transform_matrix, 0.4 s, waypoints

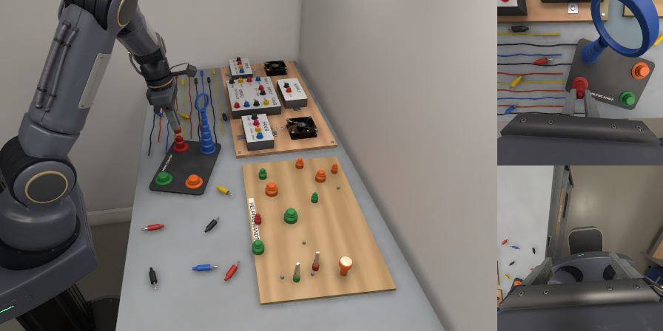R 303 54 324, 0 0 -100, 0 -100 0, 110. L -174 521 95, 6 13 -99, 91 -41 0, 15. Base. Camera 711 337 671, -70 32 -64, 44 90 -3
right matrix: 1.000 0.000 -0.001 0.303 0.000 -1.000 -0.002 0.054 -0.001 0.002 -1.000 0.324; gripper: 0.110
left matrix: 0.406 0.912 0.058 -0.174 0.903 -0.411 0.128 0.521 0.141 0.000 -0.990 0.095; gripper: 0.015
base: 0.000 0.000 0.000

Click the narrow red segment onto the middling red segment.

right matrix: 1.000 0.000 -0.001 0.303 0.000 -1.000 -0.001 0.054 -0.001 0.001 -1.000 0.324
left matrix: 0.407 0.912 0.058 -0.173 0.903 -0.411 0.128 0.521 0.141 0.001 -0.990 0.078; gripper: 0.000
